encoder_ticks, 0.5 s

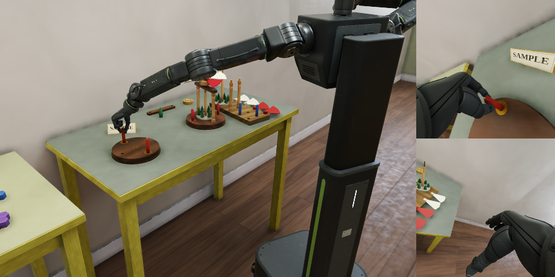R joints 163 75 -134 144 86 -81 71, 370 -253 1261, 0 0 -100, 99 -10 0, 81, tips 13 -10 103, 18 89 104, 3 90 105, -11 90 102, -24 88 86. L joints 43 74 -73 43 75 -30 45, 404 751 928, 0 0 -100, -50 -87 0, 2, tips 12 -28 104, 15 -49 106, 6 -38 54, -8 -36 48, -18 -35 44. Torso joints 854. Base. Camera -931 929 1521, 83 -35 -44, -39 -92 0
3902,2904,521,3687,3030,1128,2852,81,13,-10,103,18,89,104,3,90,105,-11,90,102,-24,88,86,2534,2888,1214,2537,2898,1707,2561,2,12,-28,104,15,-49,106,6,-38,54,-8,-36,48,-18,-35,44,854,0,0,2048

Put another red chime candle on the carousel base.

3901,2900,522,3686,3031,1129,2853,81,13,-10,103,18,89,104,3,90,105,-11,90,102,-24,88,86,2531,2879,1214,2526,2903,1710,2554,0,14,-36,102,15,-41,103,6,-38,53,-8,-36,47,-18,-35,44,853,0,0,2048
